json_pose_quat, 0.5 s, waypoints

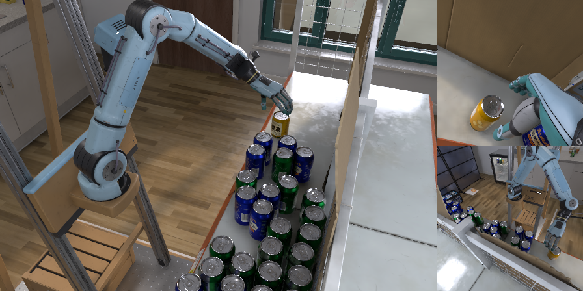R 643 434 133, 27 6 -96, 95 -16 25, 87, tips 14 -4 125, 21 98 126, 4 98 126, -12 98 122, -28 97 106. Camera 870 -748 901, -28 73 -62, 93 36 0
{"arm": {"position": [0.643, 0.434, 0.133], "rotation": [0.064, 0.751, 0.646, 0.123], "gripper": 0.087, "thumb": [0.014, -0.004, 0.125], "index": [0.021, 0.098, 0.126], "middle": [0.004, 0.098, 0.126], "ring": [-0.012, 0.098, 0.122], "little": [-0.028, 0.097, 0.106]}}

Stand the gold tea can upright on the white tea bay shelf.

{"arm": {"position": [0.613, 0.398, 0.176], "rotation": [0.041, 0.741, 0.624, 0.246], "gripper": 0.091, "thumb": [0.015, -0.005, 0.125], "index": [0.021, 0.100, 0.126], "middle": [0.004, 0.099, 0.126], "ring": [-0.012, 0.101, 0.122], "little": [-0.028, 0.100, 0.105]}}
